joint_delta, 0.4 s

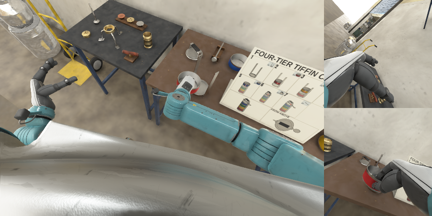R joints 38 6 -79 87 -21 -88 109, 469 11 143, 40 12 -91, 84 -45 31, 0, tips 15 40 124, 21 54 125, 4 52 126. L joints -45 14 25 125 35 11 85, 323 412 316, 91 -41 8, -41 -91 -2, 96, tips 15 12 123, 21 -106 124, 4 -106 125. Torso joints 455. Base. Camera 88 15 690, 43 10 -90, 23 -97 0

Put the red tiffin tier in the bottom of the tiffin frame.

R487444512333473540584500t498514495i499489495m500494497 L499501500500500501500500 B500500500
